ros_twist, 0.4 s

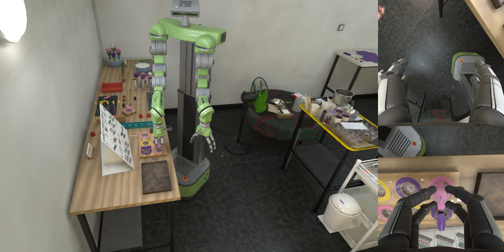R 505 157 71, 0 0 -100, 68 74 0, 16, tips 18 -16 146, 18 16 147, -18 16 147, -18 -16 146. L 397 429 143, 0 0 -100, 0 -100 0, 126, tips 18 74 147, 18 -74 147, -18 -74 147, -18 74 147. Base. Camera 1407 1015 1122, -67 -46 -58, -59 81 4

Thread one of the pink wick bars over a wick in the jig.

right_twist: {linear: {x: 0.001, y: 0.000, z: 0.003}, angular: {x: 0.00, y: 0.00, z: 0.00}}
right_gripper: {position: 0.017}
right_thumb: {thumb_x: 0.000, thumb_y: -0.011, thumb_z: 0.003}
right_index: {index_x: 0.000, index_y: 0.015, index_z: 0.004}
right_middle: {middle_x: 0.000, middle_y: 0.016, middle_z: 0.003}
right_ring: {ring_x: 0.000, ring_y: -0.014, ring_z: 0.003}
left_twist: {linear: {x: 0.000, y: 0.000, z: 0.000}, angular: {x: 0.00, y: 0.00, z: 0.00}}
left_gripper: {position: 0.126}
left_thumb: {thumb_x: 0.000, thumb_y: 0.000, thumb_z: 0.000}
left_index: {index_x: 0.000, index_y: 0.000, index_z: 0.000}
left_middle: {middle_x: 0.000, middle_y: 0.000, middle_z: 0.000}
left_ring: {ring_x: 0.000, ring_y: 0.000, ring_z: 0.000}
cmd_vel: {linear: {x: 0.000, y: 0.000}, angular: {z: 0.000}}
